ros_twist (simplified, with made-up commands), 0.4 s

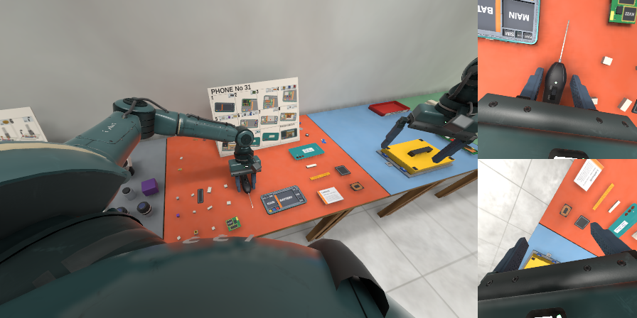R 616 -234 234, 0 0 -100, 0 100 0, 110. L 420 178 15, -26 -22 -94, -66 76 0, 48. Base. Head 28 47. Camera 100 38 549, 60 32 -73, 47 -88 0

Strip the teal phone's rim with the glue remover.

right_twist: {linear: {x: 0.000, y: 0.000, z: 0.000}, angular: {x: 0.00, y: 0.00, z: 0.00}}
right_gripper: {position: 0.110}
left_twist: {linear: {x: 0.005, y: 0.002, z: 0.001}, angular: {x: -0.45, y: 0.55, z: 0.00}}
left_gripper: {position: 0.048}
cmd_vel: {linear: {x: 0.000, y: 0.000}, angular: {z: 0.000}}
head: {pan: 0.00, tilt: 0.00}
